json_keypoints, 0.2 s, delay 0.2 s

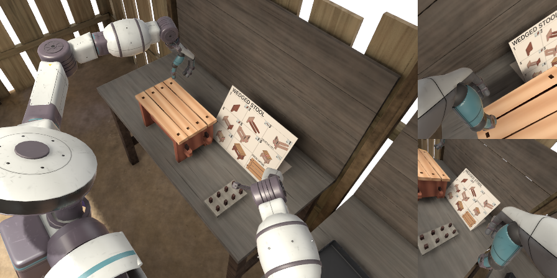R 612 -194 303, 0 0 -100, 91 42 0, 55, tips 22 20 153, 30 95 154, 6 95 155. L 743 522 303, -34 0 -94, -94 -1 34, 55, tips 21 -20 153, 30 -95 155, 5 -96 154. Base. Camera 123 -492 1323, 38 48 -79, 79 -62 0
{"right": {"points": [611.3, -194.2, 423.1, 578.0, -209.8, 302.9, 645.7, -178.3, 303.2], "thumb": [21.8, 19.9, 153.4], "index": [29.9, 94.9, 154.2], "middle": [5.7, 95.1, 154.6]}, "left": {"points": [784.3, 521.9, 415.9, 708.1, 521.5, 316.0, 778.6, 522.1, 290.3], "thumb": [21.1, -20.0, 153.1], "index": [29.7, -95.4, 154.5], "middle": [5.4, -95.5, 154.3]}, "base": [0.0, 0.0, 0.000]}

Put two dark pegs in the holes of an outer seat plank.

{"right": {"points": [611.2, -193.0, 423.2, 578.1, -208.8, 303.1, 645.6, -177.4, 303.4], "thumb": [21.4, 19.8, 153.4], "index": [29.9, 95.1, 154.0], "middle": [5.7, 95.2, 154.5]}, "left": {"points": [784.3, 523.0, 415.4, 708.3, 522.5, 315.4, 778.5, 523.0, 289.9], "thumb": [21.1, -20.3, 153.1], "index": [29.7, -95.2, 154.5]}, "base": [0.7, 63.7, 0.000]}
